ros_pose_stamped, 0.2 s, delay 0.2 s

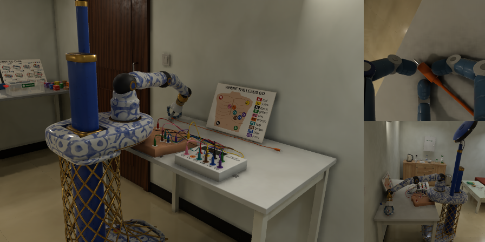R 679 310 8, 1 57 -82, 0 -82 -57, 23, tips 0 -20 132, 17 10 132, -17 9 132. Base. Camera -848 -1245 614, 70 66 -28, 69 -72 3
pose: {position: {x: 0.6787, y: 0.3097, z: 0.0078}, orientation: {x: -0.954, y: 0.001, z: -0.003, w: 0.301}}
gripper: {position: 0.0232}
thumb: {thumb_x: 0.0000, thumb_y: -0.0200, thumb_z: 0.1324}
index: {index_x: 0.0172, index_y: 0.0095, index_z: 0.1323}
middle: {middle_x: -0.0168, middle_y: 0.0091, middle_z: 0.1324}
base: {forward: 0.0000, left: 0.0000, turn_left: 0.000}

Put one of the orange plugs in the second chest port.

pose: {position: {x: 0.6799, y: 0.3086, z: 0.0031}, orientation: {x: -0.954, y: -0.003, z: -0.001, w: 0.301}}
gripper: {position: 0.0082}
thumb: {thumb_x: 0.0000, thumb_y: -0.0131, thumb_z: 0.1329}
index: {index_x: 0.0097, index_y: 0.0059, index_z: 0.1329}
middle: {middle_x: -0.0094, middle_y: 0.0052, middle_z: 0.1330}
